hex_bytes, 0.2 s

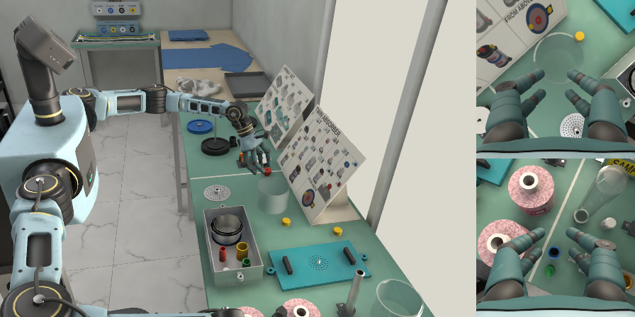R 104 785 454, 47 82 33, 58 0 -82, 29, tips 18 -23 131, 19 23 131, -19 30 131, -19 -30 131. L 106 745 1117, 42 87 -27, -53 0 -85, 32, tips 19 24 131, 19 -24 132, -19 -24 131, -19 24 131. Base. Camera 885, 2 54 84, 100 -3 0

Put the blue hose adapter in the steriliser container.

7507DC8D58008008009C6800800800800800800800800800800800800800800800800800800B62800800800800800800800800800800800800800800800
